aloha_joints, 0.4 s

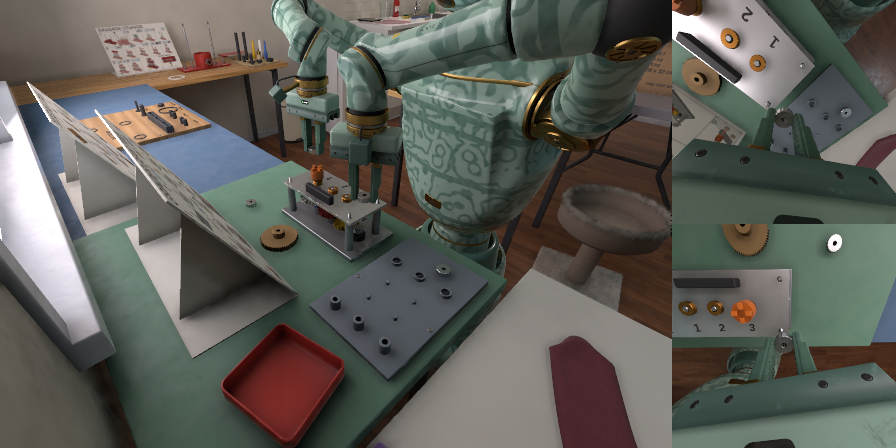R joints 139 35 -110 118 -95 94 -154, 449 -129 148, 1 0 -100, 38 -93 1, 24. L joints 146 24 -120 110 146 -84 133, 472 97 146, 0 1 -100, -62 78 1, 25. Torso joints 184. Base. Camera 791 510 461, -43 -68 -59, -84 54 -1
[2.545, 0.417, -2.091, 1.912, 2.549, -1.463, 2.315, 0.23, 2.432, 0.611, -1.913, 2.061, -1.651, 1.641, -2.694, 0.22, 0.184, 0.000, 0.000, 0.000]

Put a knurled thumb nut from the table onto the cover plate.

[2.556, 0.337, -2.132, 1.820, 2.586, -1.419, 2.518, 0.17, 2.429, 0.607, -1.902, 2.073, -1.646, 1.636, -2.689, 0.17, 0.184, 0.000, 0.000, 0.000]
